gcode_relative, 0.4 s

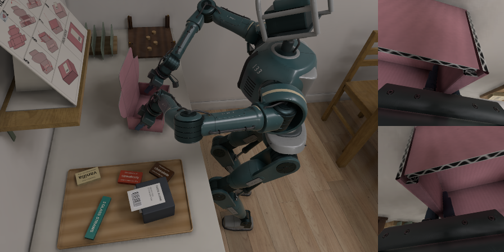R 570 -124 37, 56 1 -83, -2 100 1, 10. L 562 105 25, 53 0 -85, -1 100 -1, 16. Base. Camera 308 908 953, 3 -67 -74, -99 -11 6

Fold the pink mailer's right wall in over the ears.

T1 G91 G1 X-0.3 Y-0.2 Z-12.4 A0.0 B-0.1 C0.2 S24.7
